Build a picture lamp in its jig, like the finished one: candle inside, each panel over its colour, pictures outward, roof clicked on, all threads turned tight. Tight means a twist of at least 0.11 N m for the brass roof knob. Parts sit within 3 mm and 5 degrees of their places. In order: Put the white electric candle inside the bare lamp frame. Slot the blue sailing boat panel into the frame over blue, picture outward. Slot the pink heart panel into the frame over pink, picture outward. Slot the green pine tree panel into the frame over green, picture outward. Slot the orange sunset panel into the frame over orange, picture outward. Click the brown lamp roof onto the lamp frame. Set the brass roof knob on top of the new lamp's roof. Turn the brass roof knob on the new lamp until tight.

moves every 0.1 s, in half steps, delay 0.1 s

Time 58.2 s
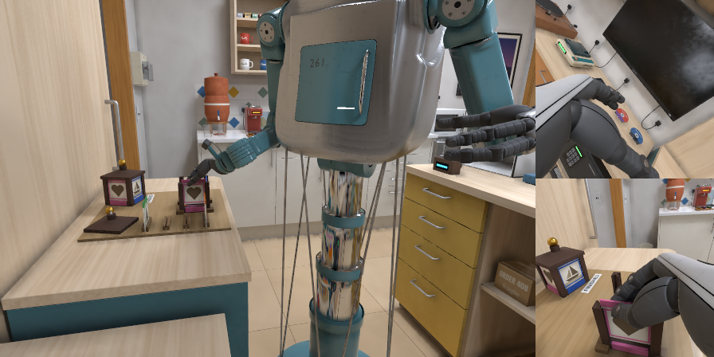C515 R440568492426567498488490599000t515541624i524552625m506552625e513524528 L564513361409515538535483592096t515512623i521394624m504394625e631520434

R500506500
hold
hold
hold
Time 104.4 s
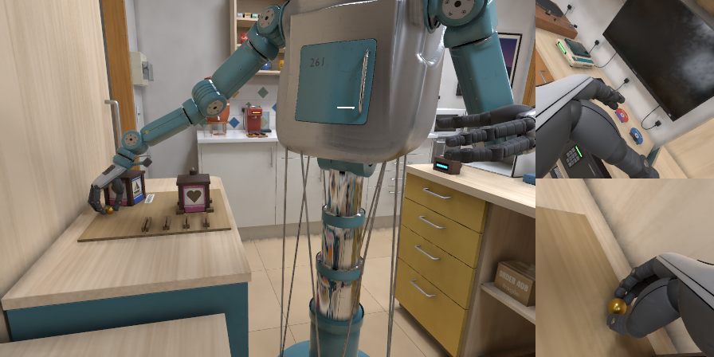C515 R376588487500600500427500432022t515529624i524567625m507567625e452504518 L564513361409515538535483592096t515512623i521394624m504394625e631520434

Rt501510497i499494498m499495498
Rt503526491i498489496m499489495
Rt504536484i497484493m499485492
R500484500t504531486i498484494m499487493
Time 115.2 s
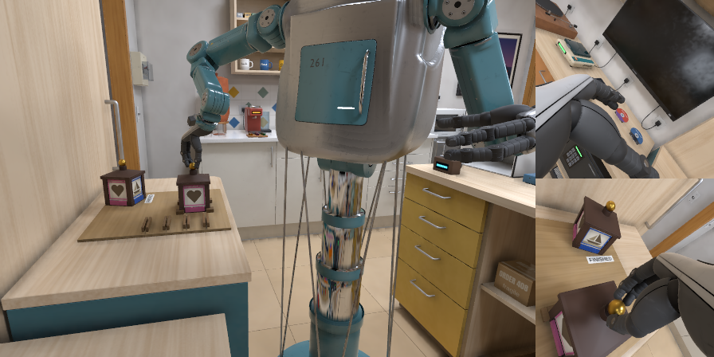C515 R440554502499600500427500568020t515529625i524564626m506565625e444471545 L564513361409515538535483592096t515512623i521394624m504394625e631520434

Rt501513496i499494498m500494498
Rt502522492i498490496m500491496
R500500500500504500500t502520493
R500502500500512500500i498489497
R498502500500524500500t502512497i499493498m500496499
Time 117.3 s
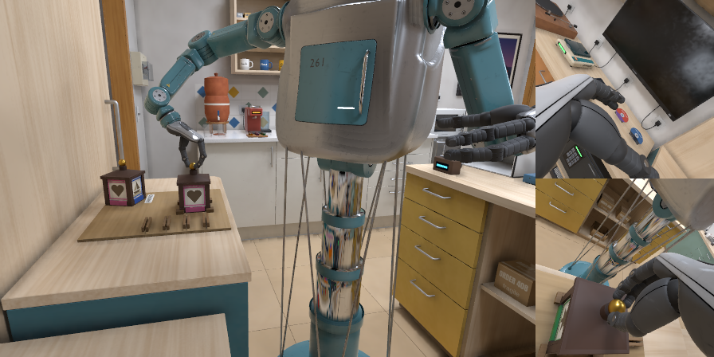C515 R439555502499600500590501457016t515530624i524562625m506562624e445455550 L564513361409515538535484592096t515512623i521394624m504394625e631520434

R498504502500576500500t502509498
R498504502500546500500t502508498
R500504500500520500500i499496498
Rt502507499i499496499
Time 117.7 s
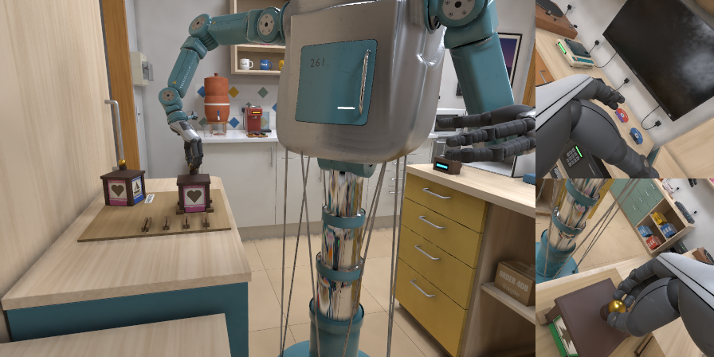C515 R439555502500600500561500421016t515531624i524562626m506562624e445448551 L564513361409515538535484592096t515512623i521394624m504394625e631520434

Rt502506499
R500504500t502508498i499495499
Rt501506499i499496499
R500504500498492500500t500502500i500499500m500499500
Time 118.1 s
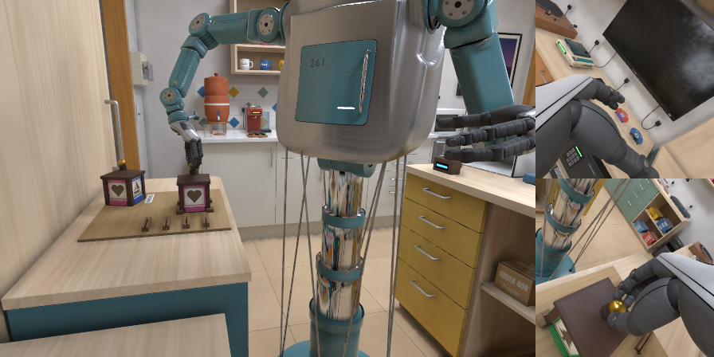C515 R439555502500600500560500420017t515531624i524563626m506562624e445448551 L564513361409515538535483592096t515512623i521394624m504394625e631520434

R500502500498482500500t500499500i500501500m500501500
R500502500500466502500t500499500i500502500m500502500
R500502500500448502500t500498500i500502500m500503500
R500500500500422500500t500498500i500503500m500503500
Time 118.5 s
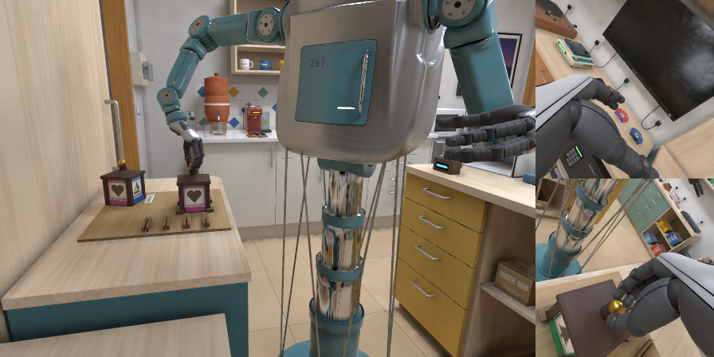C515 R439555502499600499577500437021t515528625i524565626m506564625e445452551 L564513361409515538535483592096t515512623i521394624m504394625e631520434

R500500500502400500500t500495499i500505499m500505500
R498500500502390502500t500496500i500504500
R498500500502388502500m500503501e493572469
R498500500502388502500t500499500
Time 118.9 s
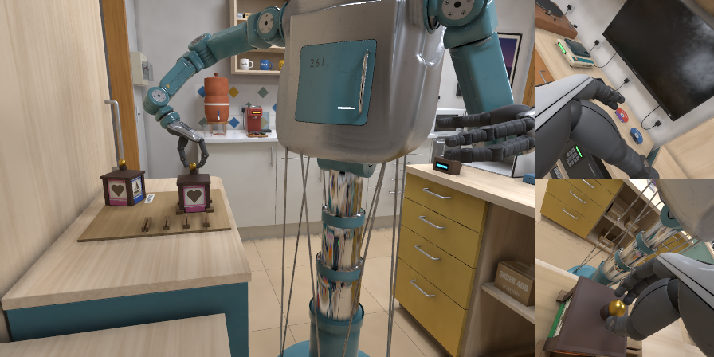C515 R439555502500600499600500507030t515524625i524569626m506568625e444467547 L564513361409515538535484592096t515512623i521394624m504394625e631520434

R500500498502386502500
R502500498502386502500
R500500498502386500500m501500500
R500500498502388500500
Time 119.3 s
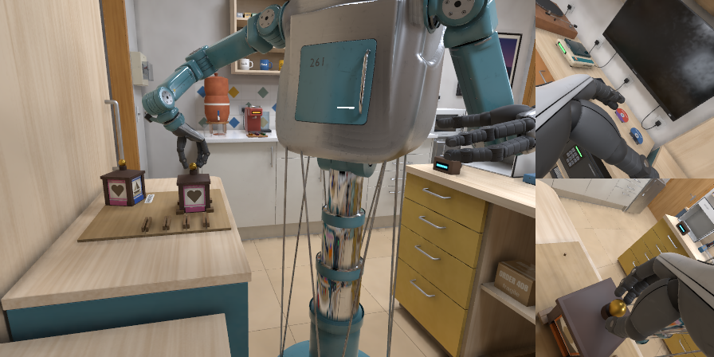C515 R439555502499600499563501578030t515524624i524569626m506569625e443476541 L564513361409515538535483592096t515512623i521394624m504394625e631520434

R502500500502388502500
R502500500500388502500
R502500500500388500500
R500500500502390500500
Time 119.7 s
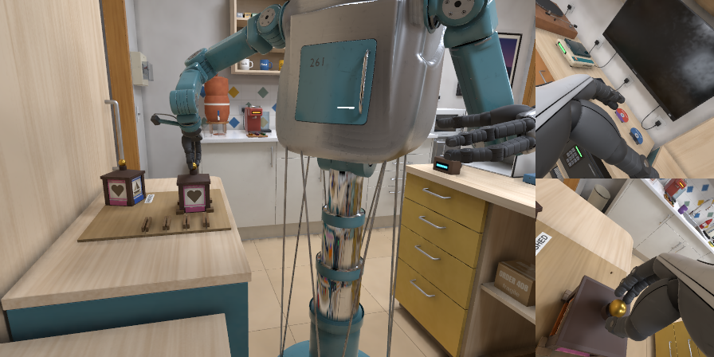C515 R440555502500600499485501599030t515524624i524569626m507569625e443476540 L564513361409515538535483592096t515512623i521394624m504394625e631520434

R500500500502394502500
R502500500500414502500
R502500500500440500500
R498500500500470500500
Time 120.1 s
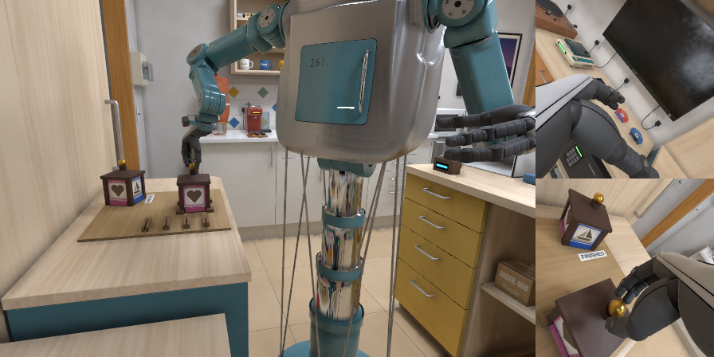C515 R440555502499600500430500571030t515524624i524569626m507569625e444472545 L564513361409515538535484592096t515512623i521394624m504394625e631520434

R498500500
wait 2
Rt500503500i500496500m500497500
Rt500505500i500494500m500495500
Ri500494500m500494500
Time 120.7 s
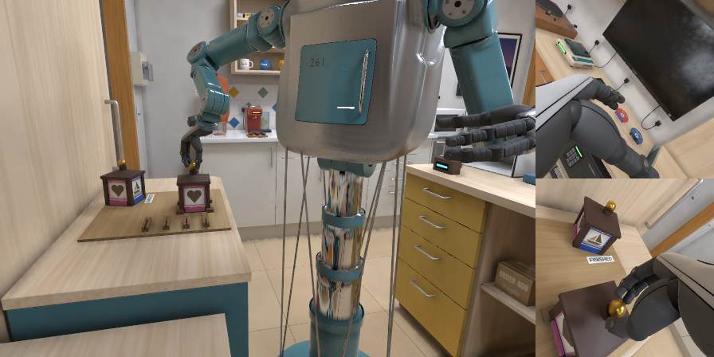C515 R440555502499600500427500568027t515525624i524568626m507568626e444471545 L564513361409515538535483592096t515512623i521394624m504394625e631520434

Rt500504500
Ri499497499m500498499
Rt501511497i499493498m499495497
Rt502519494i498490497m499491496
R500502500500508500500t502519493m499491496
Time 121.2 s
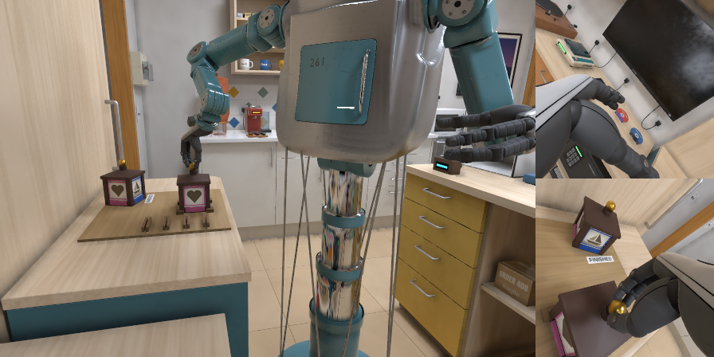C515 R440555502499600500427500568017t515531624i524562625m506563625e444471545 L564513361409515538535483592096t515512623i521394624m504394625e631520434

R500502500500518500500t501512496i499493498m500493498
R500504500500534500500t501511497m500494498
R500504500500552500500t501510497
R500504500498578500500i499494498
